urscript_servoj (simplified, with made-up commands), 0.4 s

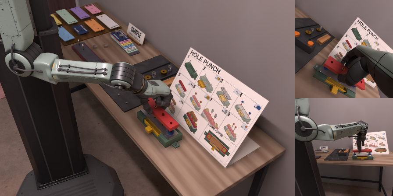R joints -52 -8 103 31 -67 -53, 241 394 86, 0 8 -100, -17 98 8, 33, tips 20 30 148, 31 83 150, 8 83 150, -14 51 68. Torso joints 815. Base. Camera 1073 6 921, -70 30 -65, 39 92 0
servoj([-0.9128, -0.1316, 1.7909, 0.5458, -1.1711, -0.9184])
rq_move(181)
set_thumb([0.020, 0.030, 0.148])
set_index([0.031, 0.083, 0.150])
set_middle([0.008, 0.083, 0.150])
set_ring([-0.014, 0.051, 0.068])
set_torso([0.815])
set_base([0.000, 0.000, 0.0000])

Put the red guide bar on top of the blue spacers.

servoj([-0.9140, -0.1304, 1.7543, 0.5524, -1.1384, -0.9385])
rq_move(213)
set_thumb([0.023, 0.061, 0.138])
set_index([0.029, 0.067, 0.145])
set_middle([0.007, 0.068, 0.144])
set_base([0.000, 0.000, 0.0001])
